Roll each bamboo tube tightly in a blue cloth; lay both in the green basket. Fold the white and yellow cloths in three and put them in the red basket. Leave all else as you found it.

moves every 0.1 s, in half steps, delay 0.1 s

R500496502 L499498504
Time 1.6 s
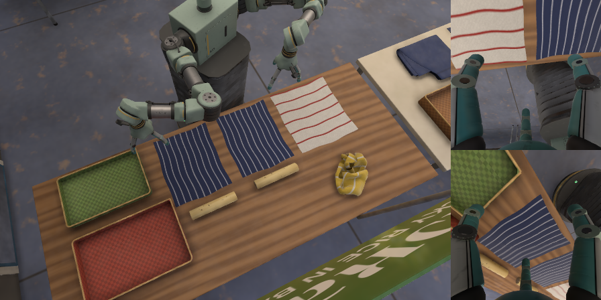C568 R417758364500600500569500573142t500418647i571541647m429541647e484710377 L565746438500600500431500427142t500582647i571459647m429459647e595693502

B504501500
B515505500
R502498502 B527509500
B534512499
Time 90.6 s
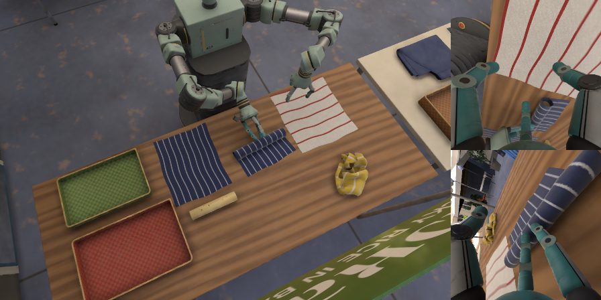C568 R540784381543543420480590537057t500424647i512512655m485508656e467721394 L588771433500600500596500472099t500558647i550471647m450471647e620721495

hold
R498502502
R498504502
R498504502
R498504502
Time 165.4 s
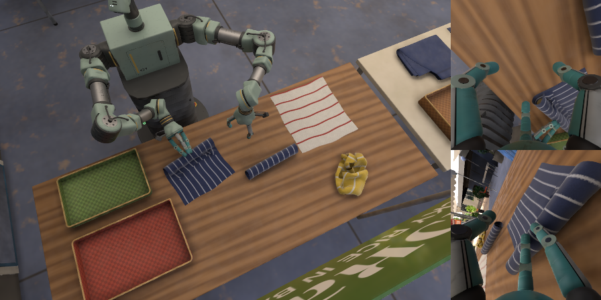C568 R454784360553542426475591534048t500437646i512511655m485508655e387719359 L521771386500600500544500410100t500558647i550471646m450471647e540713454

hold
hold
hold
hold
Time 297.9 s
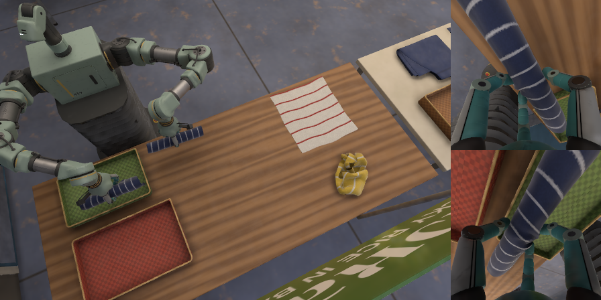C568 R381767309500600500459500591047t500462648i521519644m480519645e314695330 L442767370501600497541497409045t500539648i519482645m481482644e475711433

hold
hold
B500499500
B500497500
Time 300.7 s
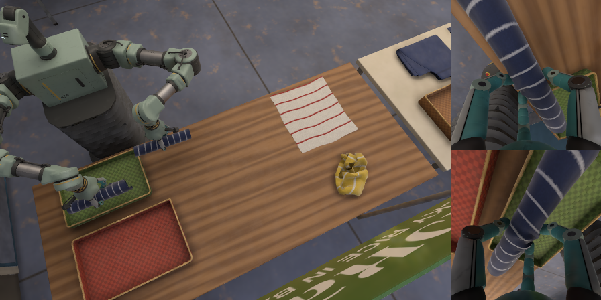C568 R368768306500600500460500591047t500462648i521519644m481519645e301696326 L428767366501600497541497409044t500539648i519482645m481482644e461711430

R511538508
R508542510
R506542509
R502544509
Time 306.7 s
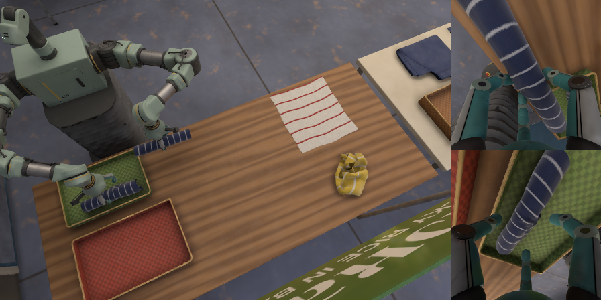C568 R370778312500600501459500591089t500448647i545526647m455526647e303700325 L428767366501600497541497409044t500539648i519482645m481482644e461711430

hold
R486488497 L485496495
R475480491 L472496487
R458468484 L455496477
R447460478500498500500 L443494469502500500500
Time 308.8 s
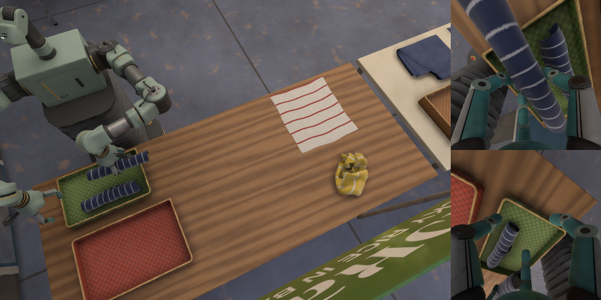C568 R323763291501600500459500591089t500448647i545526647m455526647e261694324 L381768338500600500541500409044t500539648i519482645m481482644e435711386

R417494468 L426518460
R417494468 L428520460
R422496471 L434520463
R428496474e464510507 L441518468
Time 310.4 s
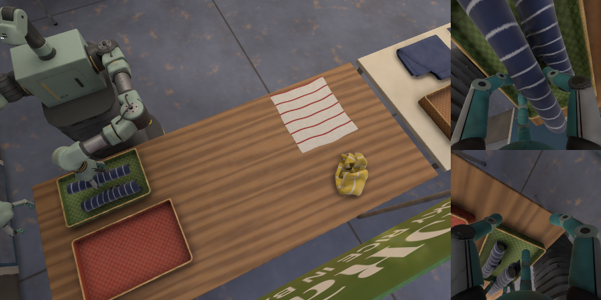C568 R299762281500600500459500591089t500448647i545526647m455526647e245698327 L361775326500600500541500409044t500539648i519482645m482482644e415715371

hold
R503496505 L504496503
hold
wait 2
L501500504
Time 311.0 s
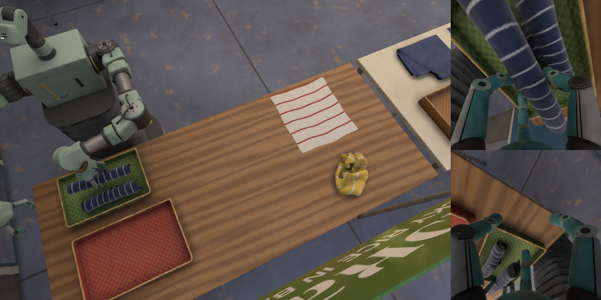C568 R299762281500600500459500591089t500448647i545526647m455526647e245697327 L361775326500600500541500409044t500539648i519482645m482482644e415715372

L499504504
L499510504
L500516502
L500520502
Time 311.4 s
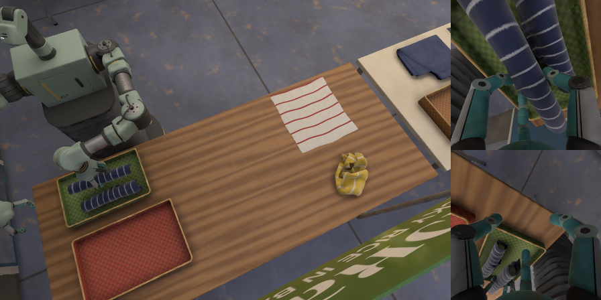C568 R299762281500600500459500591089t500448647i545526647m455526647e245697327 L361776326500600500541500409044t500539648i519482645m482482644e416716372

L500524502
L499524504500500498500
L499524504
L499524504
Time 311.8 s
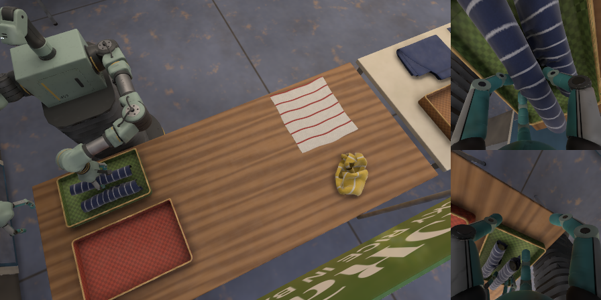C568 R299762281500600500459500591089t500448647i545526647m455526647e245697327 L361780326500600500541500409044t500539648i519482645m482482644e415719371

L499524504
L499524504
L497524506
L496524509
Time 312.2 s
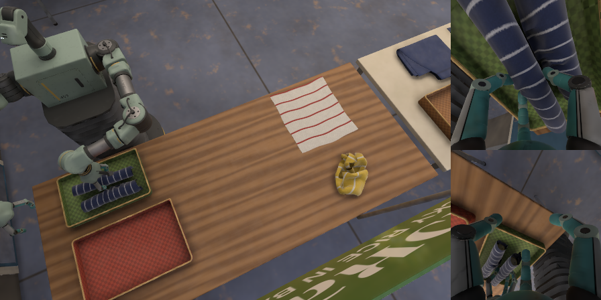C568 R299762281500600500459500591089t500448647i545526647m455526647e245697327 L361785327501600500541500409044t500539648i519482645m482482644e415722371

L496522511
L495518517
L492514521
L491510525
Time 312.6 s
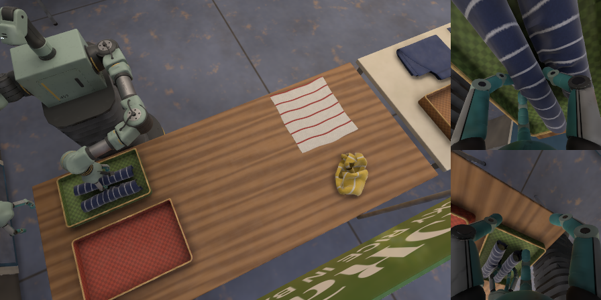C568 R299762281500600500459500591089t500448647i545526647m455526647e245697327 L360789328501600500541500409044t500539648i519482645m482482644e415724371

L491508527
L491506525
L492506523
L492504519
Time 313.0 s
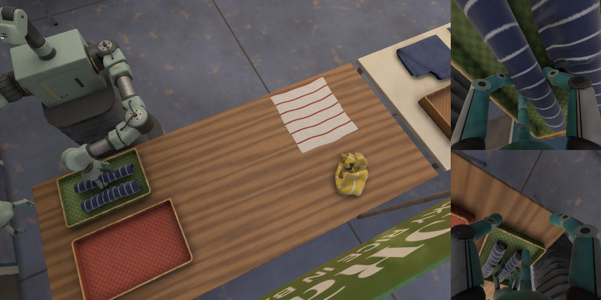C568 R299762281500600500459500591089t500448647i545526647m455526647e245697327 L358791331501600500541500409044t500539648i519482645m482482644e416726371

L495502517
hold
Lt500479494
hold
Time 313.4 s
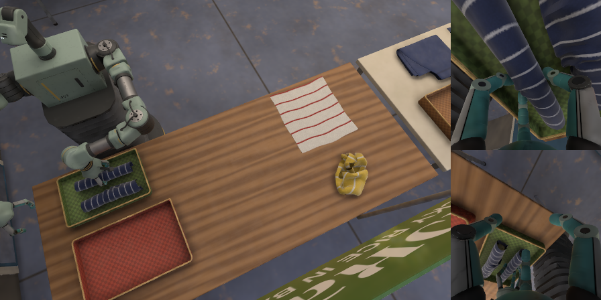C568 R299762281500600500459500591089t500448647i545526647m455526647e245697327 L357792334501600500541500409044t500539648i518482644m482482644e416727371

hold
L500498502500498502500
L499500504
hold
L501502504500500502500
hold
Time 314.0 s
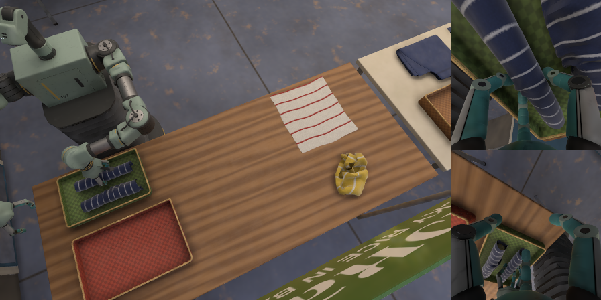C568 R299762281500600500459500591089t500448647i545526647m455526647e245697327 L357792334500600500541500409044t500539648i518482644m482482644e416727371

L501500504500500502500
hold
hold
hold
Lt500482495i495507497m505510497
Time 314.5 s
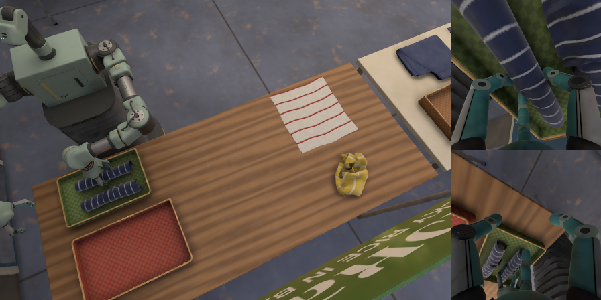C568 R299762281500600500459500591089t500448647i545526647m455526647e245697327 L357792334500600500541500409044t500539648i518482644m482482644e417728372

Lt500494498i507500501m492503501
Lt500508499i521492502m479495502
Lt500513499i527492503m475492502
Lt500514499i524493501m477492500
Lt500507500i512497500m489495500
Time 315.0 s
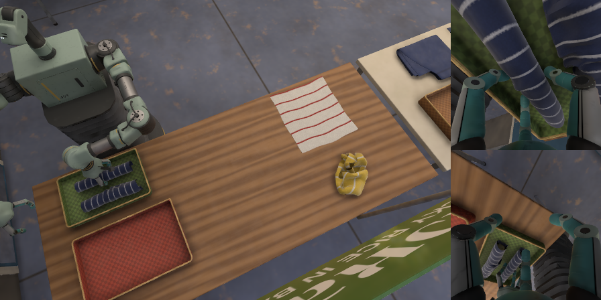C568 R299762281500600500459500591089t500448647i545526647m455526647e245697327 L357793334500600500541500409061t500543647i529479646m469480646e417728372

Li503499500m496498500
Lt500499500
Lt500499500m501500500
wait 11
L502486502
L500472502
L500454502
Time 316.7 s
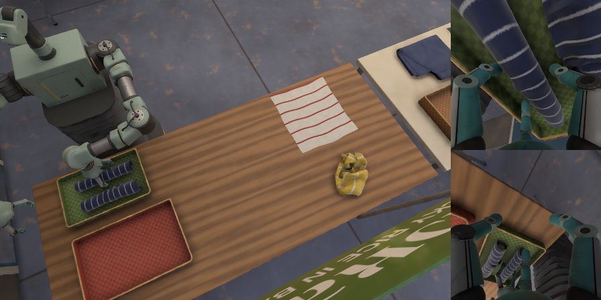C568 R299762281500600500459500591089t500448647i545526647m455526647e245697327 L357792334499600500541500409088t500552646i545474647m455474646e417728372

L500442502
L502434502
L506432503498502500500
L513434507
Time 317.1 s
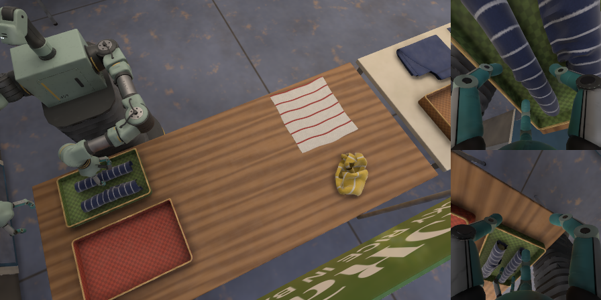C568 R299762281500600500459500591089t500448647i545526647m455526647e245697327 L357785334499600500541500409088t500552646i545474647m455474646e417723372

L524436511
L536440513
R502496502 L548442515
L556450517
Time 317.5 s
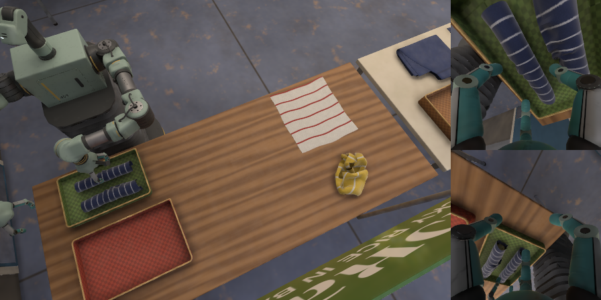C568 R299762281500600500459500591089t500448647i545526647m455526647e245697327 L360775335500600499540500409088t500552646i545474647m455474646e419716374

L558456517
L552466516e536484527
L544474514e528492522
L528484511
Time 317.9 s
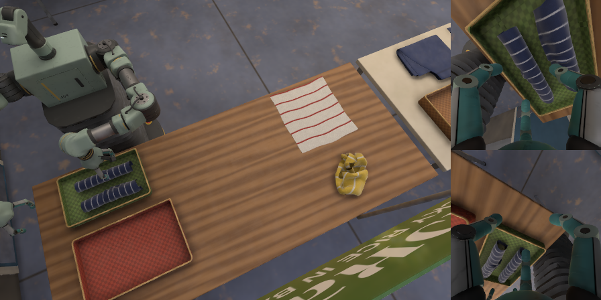C568 R299762281500600500459500591089t500448647i545526647m455526647e245697327 L367769337500600499541499409088t500552646i545474647m455474646e426711379

hold
hold
hold
hold
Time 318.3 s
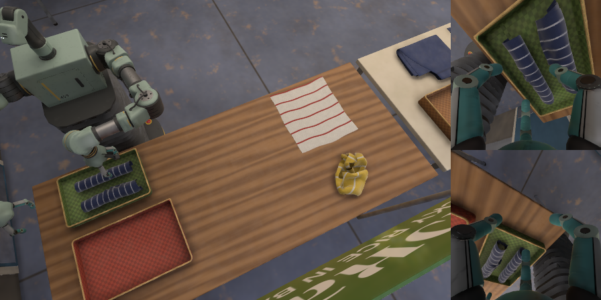C568 R299762281500600500459500591089t500448647i545526647m455526647e245698327 L372766338500600499541500409088t500552646i545474647m455474646e428710381

R507498518t500508500i493496500m507496500 L506498509t500492500i493504500m507505500
R516500536t500512500i490494500m510494500 L511498518t500488500i490506500m510506500
R526502558t500512500i490494500m510494500 L519500530t500488500i490506500m510506500
R535504574t500512500i490494500m510494500 L523500539t500488500i489506500m510506500
R541504585t500512500i489494500m510494500 L528500546t500488500i489506500m510506500
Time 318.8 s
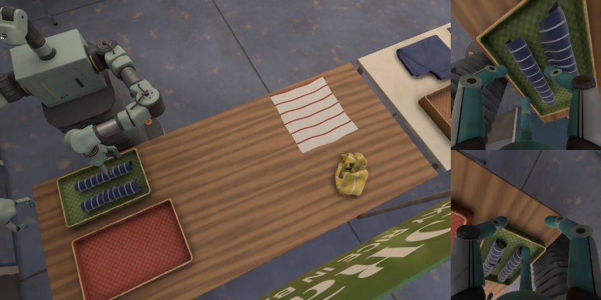C568 R301763285500600500459500591069t500458647i537521647m463521647e244697327 L373766340500600499541500409068t500541647i537479647m463479646e430710382

R546506592t500512500i489494500m511494500 L531500549t500489500i489506500m510506500
R546506598t500503499i496498499m504498499 L533502551502500498500t500495500i495503500m504502500
R546508600t500507498i491495497m509495497e518480501 L533502551t500497500i496502500m504502500
R546508600t500501500i499499500m501499500 L533502551t500497499i496502498m503502499
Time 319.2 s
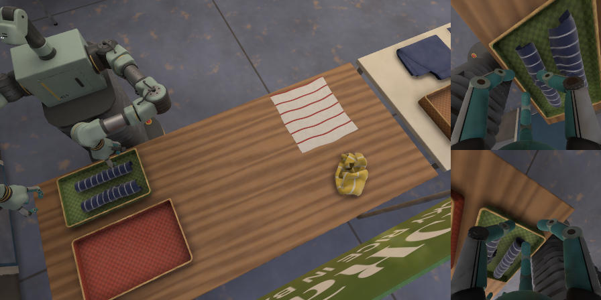C568 R307764296500600499459500591044t500471647i527515647m473515647e244695328 L377767345500600499541499409044t500529647i526485647m473485647e436711387

R546508600t500506499i494496499m506496499 L533500551t500493498i491505497m508505497
R548508601t500499501i501500502m499500502 L533500553t500499500i498501500m502501500
R548508601t500503499i496498499m504498499 L533500553t500496499i495503499m505503499
R548508601t500498501i502501501m498501501 L531502553t500503501i504498501m498499501
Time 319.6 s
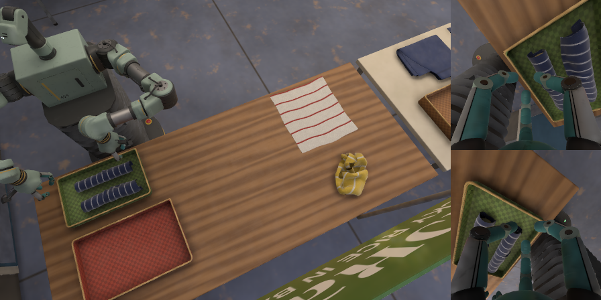C568 R315766313500600499459500591034t500475646i522512646m478512646e248691328 L383767354500600500541500409031t500524645i519489645m479488645e441711392

R546508598 L531502551m498499501
R544506592 L529502548i504498501
R537506582 L526500544i502499501
R530504569 L522500537
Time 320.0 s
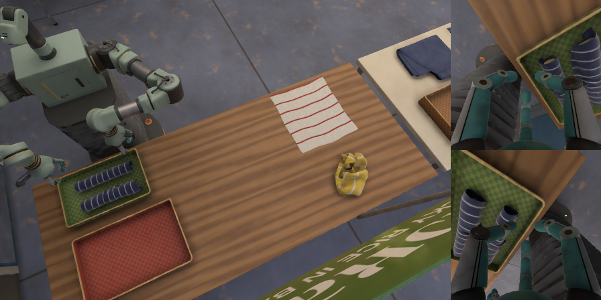C568 R322767329500600499459500591037t500473647i523513646m477513646e255688328 L388768362500600500541500409036t500526646i522487646m477487646e447712399

R524504554e539486499 L515498527
R514502535e527490499 L509498518
L504498509500498500500
R500498508
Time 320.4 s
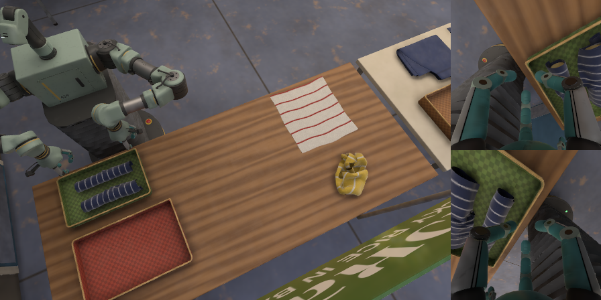C568 R327768338500600500459500591037t500473647i523513647m477513647e261685328 L391768367500600500541500409037t500527646i523487647m477487646e450713403

hold
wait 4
R498498500 L498498502
hold
hold
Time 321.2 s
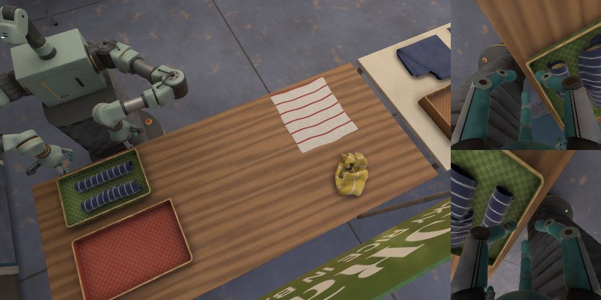C568 R327768338500600500459500591037t500473647i523513647m477513647e262685327 L391768367500600500541500409037t500527646i523487647m477487646e450713404

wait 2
B500501500
B500504500
B500509500
B500514500
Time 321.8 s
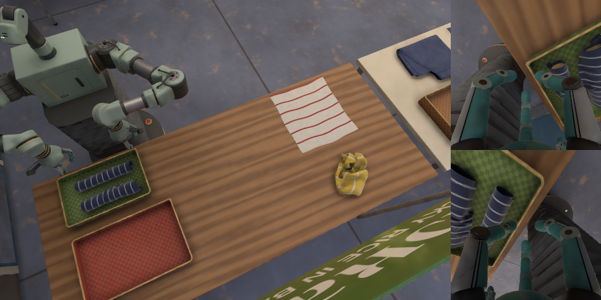C568 R327768338500600500459500591037t500473647i523513647m477513647e262685328 L391768367500600500541500409037t500527646i523487647m477487646e451713404

R503498505500500500500 B501519500
B501524500
L502498502 B501529500
B501533500
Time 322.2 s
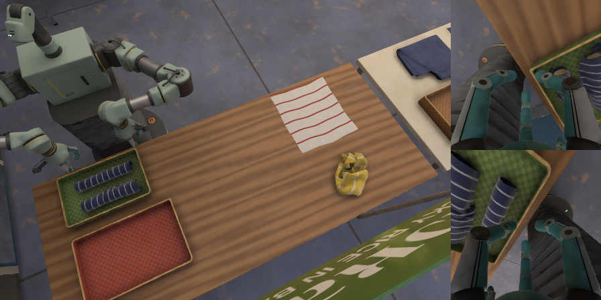C568 R333768341500600500459500591037t500473647i523513647m477513647e269685330 L398768370500600500541500409037t500527646i523487647m477487646e457713406

B501538500
R502496502 B501543500
B501547500
B502551500
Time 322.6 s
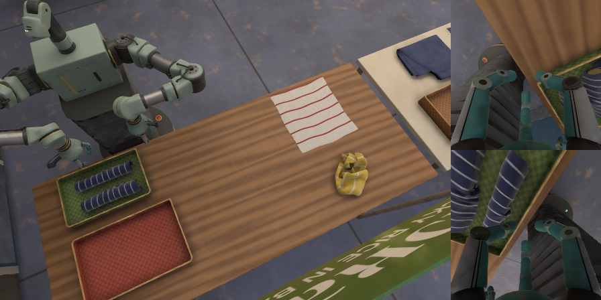C568 R347768347500600500459500591037t500473647i523513647m477513647e282685336 L411768375500600500541500409037t500527646i523487647m477487646e471713412

B502554500
B502558500
B502562500
B502566500
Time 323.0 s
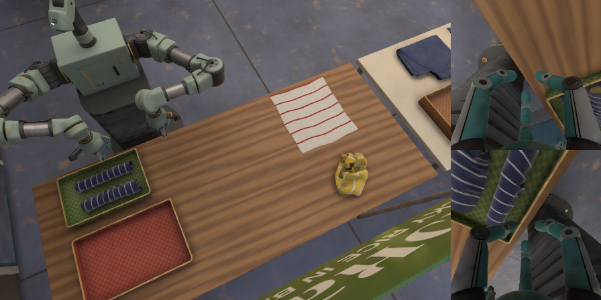C568 R367768355500600500459500591037t500473647i523513647m477513647e302685344 L431768383500600500541500409037t500527646i523487647m477487646e490713420

B502568500
B502571500
B502573500
B502576499
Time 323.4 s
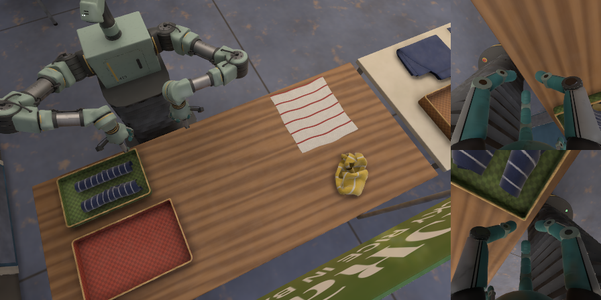C568 R388768363500600500459500591037t500473647i523513647m477513647e326685354 L452768392500600500541500409037t500527646i523487647m477487646e515713430

B502577500
B502579500
B502580500
B503582499
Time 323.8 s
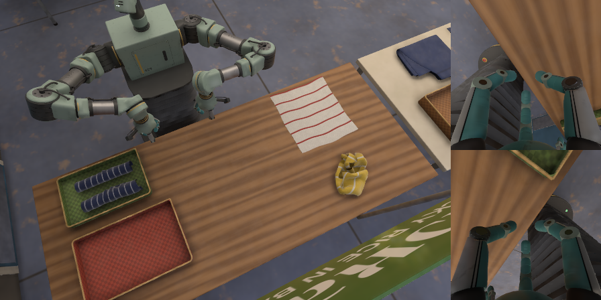C568 R420768376500600500459500591037t500473647i523513647m477513647e354685366 L484768405500600500541500409037t500527646i523487647m477487646e543713442

B503582500
B503582500
B502582500
B502582500
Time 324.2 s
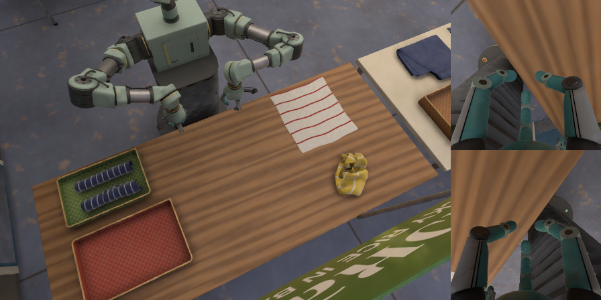C568 R450768389500600500459500591037t500473647i523513647m477513647e385685378 L514768417500600500541500409037t500527646i523487647m477487646e573713454

B502582500
B503581500
B503580500
B502578500
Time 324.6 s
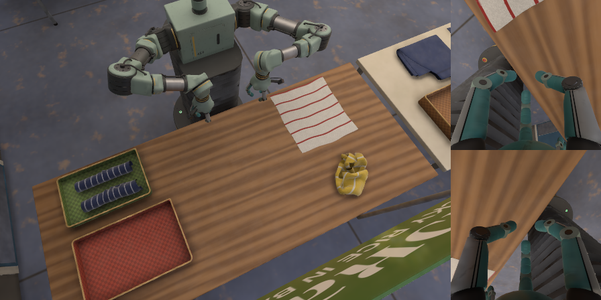C568 R480768401500600500459500591037t500473647i523513647m477513647e415685390 L544768430500600500541500409037t500527646i523487647m477487646e603713466

B502576500
B502574500
B502572500
B502570499
